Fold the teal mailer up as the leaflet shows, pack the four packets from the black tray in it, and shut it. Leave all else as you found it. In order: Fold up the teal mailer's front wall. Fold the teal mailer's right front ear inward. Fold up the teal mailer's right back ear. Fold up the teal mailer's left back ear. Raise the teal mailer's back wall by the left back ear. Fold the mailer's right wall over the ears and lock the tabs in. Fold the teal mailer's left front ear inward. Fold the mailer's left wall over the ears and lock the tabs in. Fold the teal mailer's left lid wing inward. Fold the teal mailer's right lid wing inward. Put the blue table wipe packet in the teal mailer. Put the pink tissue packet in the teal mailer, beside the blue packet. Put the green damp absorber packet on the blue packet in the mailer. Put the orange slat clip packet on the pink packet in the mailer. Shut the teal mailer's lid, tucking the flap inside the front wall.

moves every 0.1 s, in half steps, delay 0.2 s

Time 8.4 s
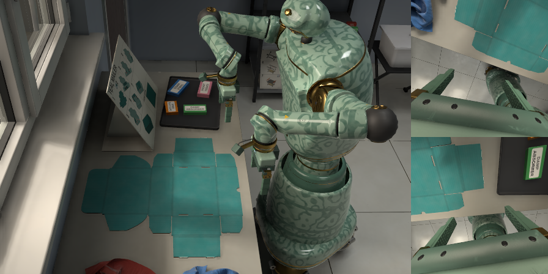C539 R525767620500600500484500599110e509711690 L548759521501600500484500599110e616687502

hold
B500503500
B500511498
R501500499 L501500499 B500522497
B499533495
B499541494
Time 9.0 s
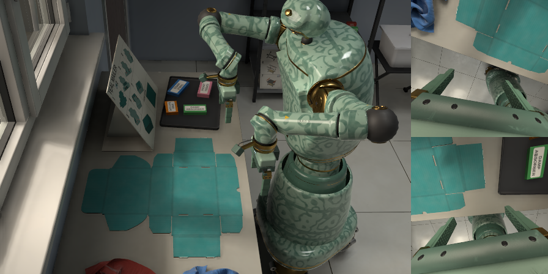C539 R525767618500600500484500599110e510711689 L548759519501600500485500599110e616687500

R501498499 B499548493
B499552493
B499554492
B500552493
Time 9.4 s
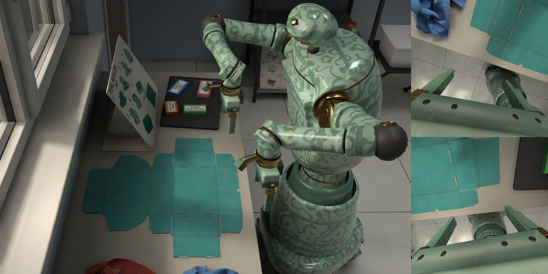C539 R528767602500600500486500599110e514711675 L550759503501600500486500599110e617687485

B500547494
B499540494
B499532495
B500522497
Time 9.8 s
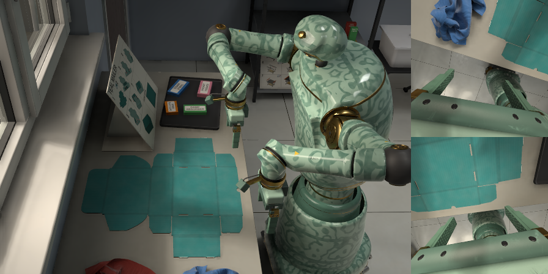C539 R531767585500600500487500599110e518711656 L550759485501600500488500599110e617687464

B500511499
hold
hold
hold
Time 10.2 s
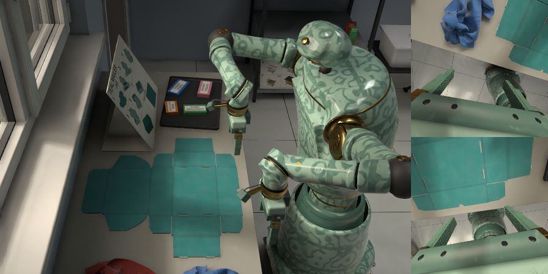C539 R532767576500600500488500599110e520711647 L550760476501600500489500599110e617687454

hold
hold
hold
hold
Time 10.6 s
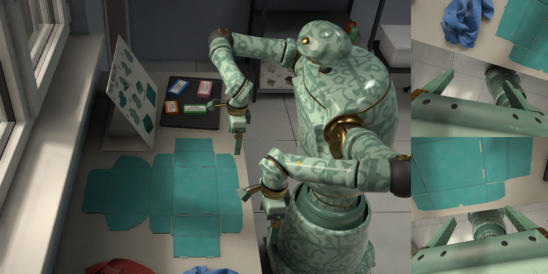C539 R532767576500600500488500599110e520711647 L551759477501600500489500599110e617687454

R504500499499498499500
R512502495496496496500
R522504491493494490500e498510504
R530506489489492485500e500510506
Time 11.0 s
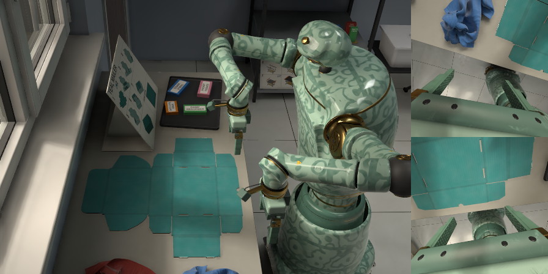C539 R533767576501600499488501599110e520711647 L551759477501600500489500599110e617687454

R539508483487488480500e498514507
R549506480483486475500e498520510
R556502476479486471500e498524510
R566496472473488468500e499528514
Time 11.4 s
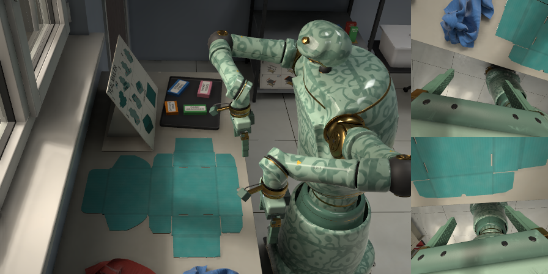C539 R539769573513599492481510598110e520713648 L551759477501600500489500599110e617687454

R574490468469488463500e499532514
R579480466465490459500e501536516
R581470461462492456500e501540518
R581456459458496451500e502542520
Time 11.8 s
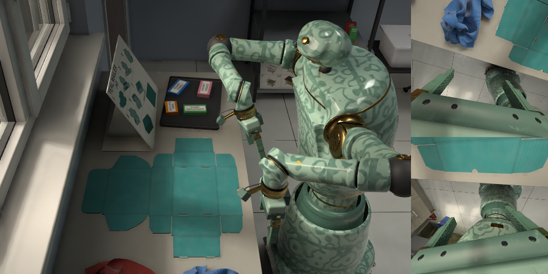C539 R553768567537590476478534591110e519718651 L551759477501600500489500599110e617687454

R576440458456502448500e505546523
R566426456453510445500e506548524
R550414457453518443500e509550524
R529404457459528437500e510550526
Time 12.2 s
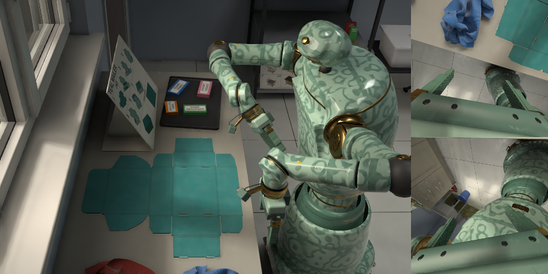C539 R569758558563562454493564576110e520726654 L550759477501600500489500599110e617687454

R503400459472538431500e512542525
R478404461491544422500e509530522
R456412464508544414500e508516517
R439422466521542405500e505506514
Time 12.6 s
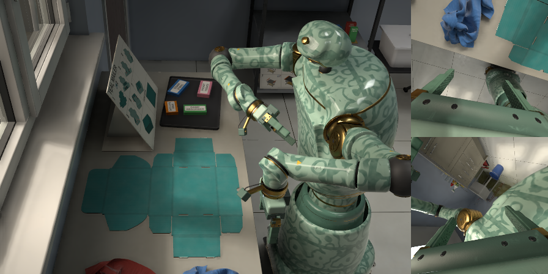C539 R573739549568517428540573555110e521735659 L551759477501600500489500599110e617687454

R426436470532540398500e502496511
R416452471538540393500e501492513
R408470473539540391500
R403488477539540389500
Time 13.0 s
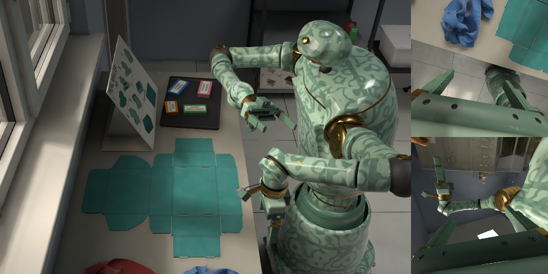C539 R560724543546492411588518544110e522735662 L551759477501600500489500599110e617687454

R402508478538542387500e500492503
R405528481539546386500e497494497
R410548487542548386500e496490490
R419564498542550389500
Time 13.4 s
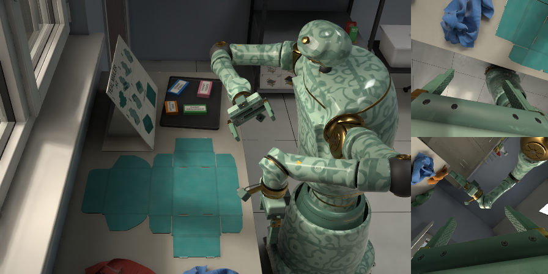C539 R543722538516493401583447517110e522732663 L551759477501600500489500599110e617687454

R436574510542552394500
R452582522543554399500
R469582534544554406500e494478484
R484580545544554414500e495480483
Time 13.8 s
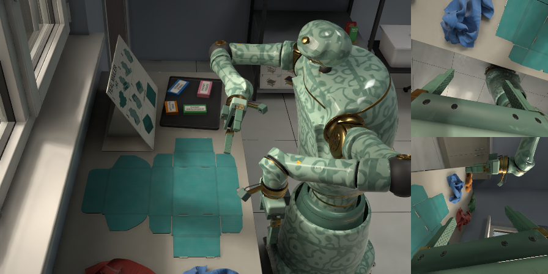C539 R525736538484527405508404472110e521730661 L551759477501600500489500599110e617687454

R500576554543552423500e496480484
R511568560546550431500e496480484
R521558565547550438500e496480484
R527546568546546447500e496480484
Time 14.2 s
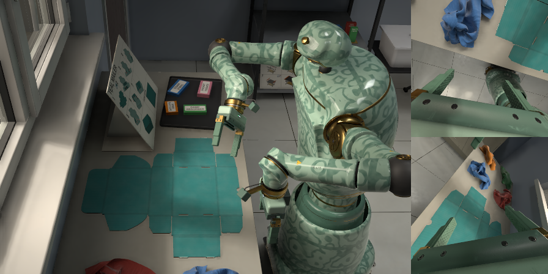C539 R522753547480565426441432456110e520727659 L551759477501600500489500599110e617687454

R529536568543542455500e498482486
R531526567541538462500e498484486
R531516564541534468500e498484486
R530510559538530473500e498484486
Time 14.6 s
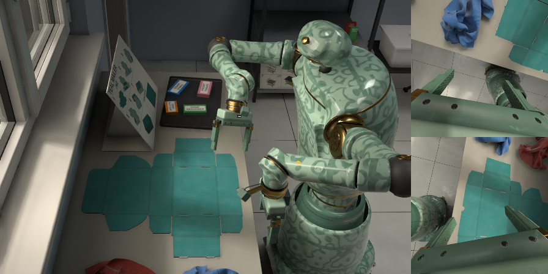C539 R528763561490589455410473466110e520724656 L550759477501600500489500599110e617687454

R527504554535526479500e498486489
R525500548531522483500e499488487
R521496543527518489500e499488490
R517494536524516491500e499490490
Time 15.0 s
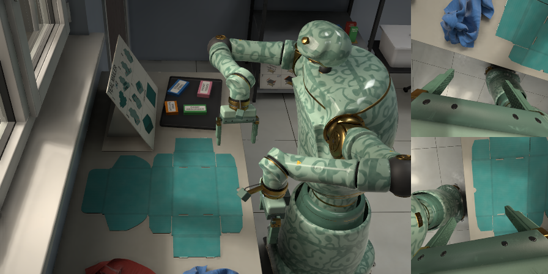C539 R534765573500598480402496482110e520721654 L550759477501600500489500599110e617687454

R514494530520512492500e499492493
R510494523516510494500e500494494
R508496517512506495500e500494494
R505496512509504498500e500496497
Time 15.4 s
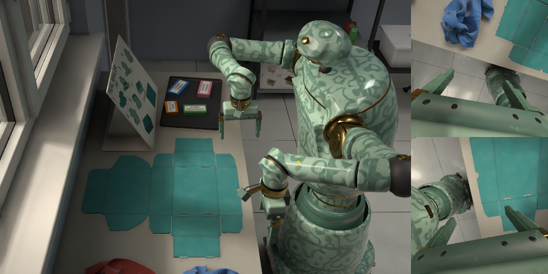C539 R537764580505600496400505493110e519719653 L551759477501600500489500599110e617687454

R504498507
hold
hold
hold
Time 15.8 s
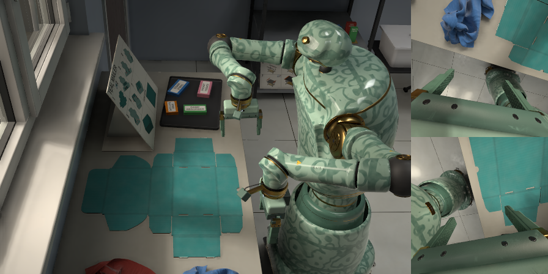C539 R538763583507600500400507496110e520719652 L551759477501600500489500599110e617687454

hold
L500500500501498501500
L500502497504494502500e506514495
L497504494508490503500e509528489
L493508493511488503500e512540484
L489512494514484506500e512552481
L486518497518482505500e511564479
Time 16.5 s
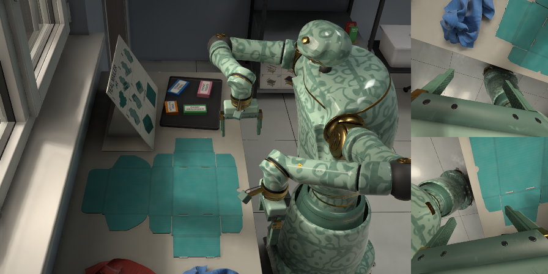C539 R538763583507600500400507496110e519719652 L550760476500600503485497599110e619690453

L480520502521482505500e500576479
L471526513524484505500e487586480
L462528524525486504500e475590482
L453528535525490501500e457590485
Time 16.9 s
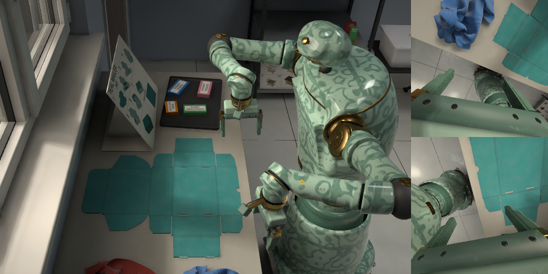C539 R538763583507600500400507496110e519719652 L547763476495599515474484595110e620703449

L444526548524496500500e438588491
L436520561520502498500e424578499
L431512573514506498500e405560508
L428504582510510496500e392544518
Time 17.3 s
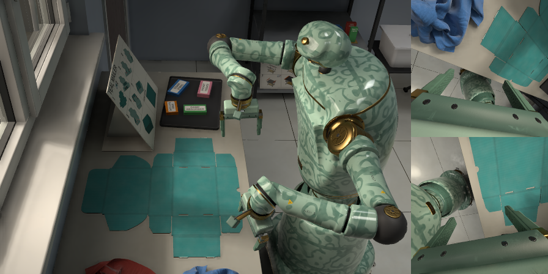C539 R538763582507600500400507496110e519719652 L537770483492594533467467588110e612722446

L429498589502516496500e386524526
L432490592494520497500e381506535
L438482589487522498500e382484543
L444476581480520499500e390466549
